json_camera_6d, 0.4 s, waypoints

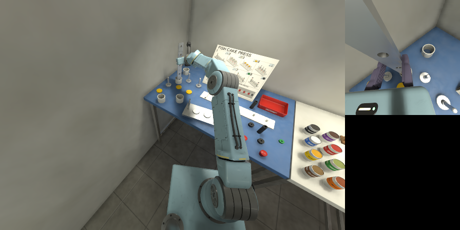R 75 -420 872, -38 -39 84, 91 -33 26, 36. Camera 637, 0 -61 -79
{"arm": {"position": [0.075, -0.420, 0.872], "rotation": [-0.179, -0.859, -0.481, 0.908, -0.332, 0.255], "gripper": 0.036}}

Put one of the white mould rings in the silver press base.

{"arm": {"position": [0.077, -0.457, 0.821], "rotation": [-0.179, -0.861, -0.476, 0.906, -0.333, 0.261], "gripper": 0.026}}
